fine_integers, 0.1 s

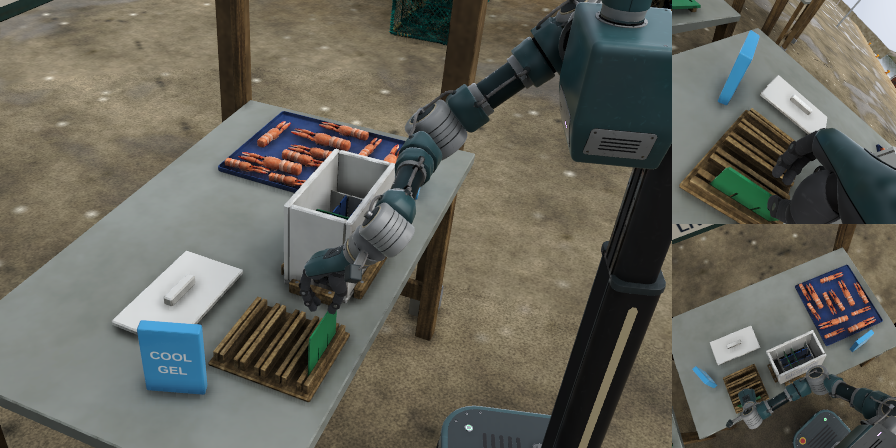R 494 187 157, -1 0 -100, 96 -27 -1, 18, tips 15 30 125, 24 63 125, 7 64 125, -10 40 66, -21 39 60. Base. Camera 374 1191 1063, 8 -81 -58, -99 -13 4
49352,18742,15690,-24982,-18997,97,1825,1473,3020,12452,2415,6336,12511,650,6354,12546,-968,3979,6589,-2135,3881,5964,0,0,0

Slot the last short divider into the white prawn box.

49388,18806,15252,-24979,-19002,103,1827,1472,3029,12451,2412,6265,12568,673,6411,12531,-973,3981,6568,-2116,3877,5970,0,4,0
